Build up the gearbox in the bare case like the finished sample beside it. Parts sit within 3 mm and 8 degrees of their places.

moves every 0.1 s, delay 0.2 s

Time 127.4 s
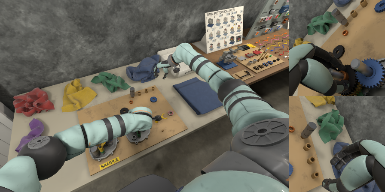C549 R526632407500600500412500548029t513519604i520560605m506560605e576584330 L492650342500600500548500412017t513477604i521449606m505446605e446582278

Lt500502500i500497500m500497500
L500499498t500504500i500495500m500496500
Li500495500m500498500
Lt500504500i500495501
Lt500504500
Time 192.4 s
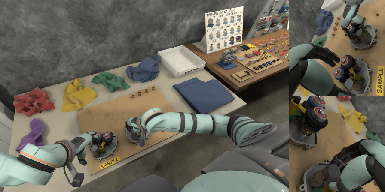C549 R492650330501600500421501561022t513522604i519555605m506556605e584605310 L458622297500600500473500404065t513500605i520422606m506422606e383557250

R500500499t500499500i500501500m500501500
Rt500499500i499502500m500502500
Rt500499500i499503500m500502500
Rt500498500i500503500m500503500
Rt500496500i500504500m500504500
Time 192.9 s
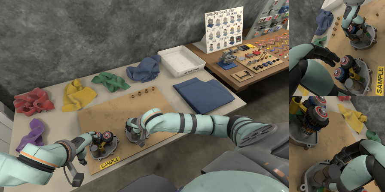C549 R491650330501600500421500561026t513519604i519557605m506558605e584605310 L458622297500600500473500404065t513500605i520422606m506422606e383557251

hold
R501498499t500498500i500503500m500503500
R501492499t501500500
R501485499t500499500i501503500m499503500
R506478501t500493500i501508500m499507500
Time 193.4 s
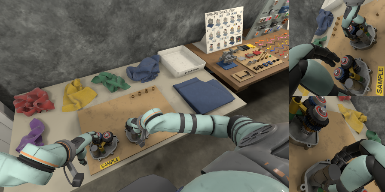C549 R492649330501600500421500561034t513516604i519562605m506562605e584605310 L458622297500600500473500404065t513500605i520422606m506422606e383557250

R513473503500499500500t500488500i501513500m500512500
R527472506500498500500t500486500i500514500m500513500
R539475510500497500500i500509500
R545478511499496500500
R548481512500496500500
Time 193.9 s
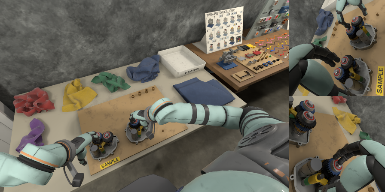C549 R503636333500600500419500559062t513503605i520577606m505576606e596592313 L458622297500600500473500404065t513500605i520422606m506422606e384557250

R549485512500496500500m500501500
R548487512500496500500
R545491512500497500500
R539495510500497499500
R527499507
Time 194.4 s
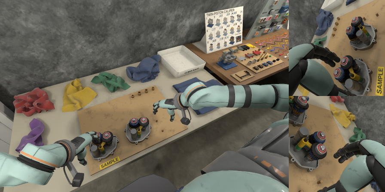C549 R529629340500600500415500553065t513500604i520578606m505578605e615560307 L457622297500600500473500404065t513500605i520422606m506422606e383557250

R514502503
R506503500500500500500
R502501499
R501499499
hold
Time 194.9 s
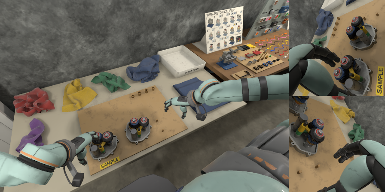C549 R538630343500600500414500551065t513500604i520578606m505578605e616550305 L457622297500600500473500404065t513500605i520422606m506422606e383557250

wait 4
R499498498
hold
R499499499
R499499499
hold
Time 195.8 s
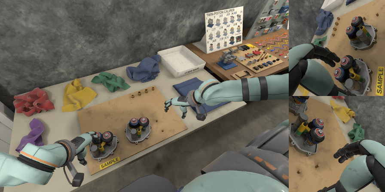C549 R538630342500600500414500551065t513500604i520578606m505578605e616551305 L457622297500600500473500404065t513500605i520422606m506422606e383557250

hold
hold
hold
hold
hold
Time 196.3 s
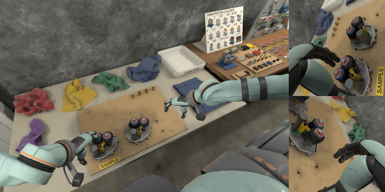C549 R537630343500600500414500551065t513500604i520578606m505578605e616551305 L457622297500600500473500404065t513500605i520422606m506422606e383557250

hold
hold
hold
hold
hold
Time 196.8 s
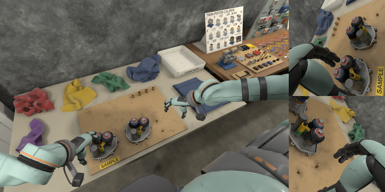C549 R537630343500600500414500551065t513500604i520578606m505578605e616551305 L457622297500600500473500404065t513500605i520422606m506422606e383557250

done
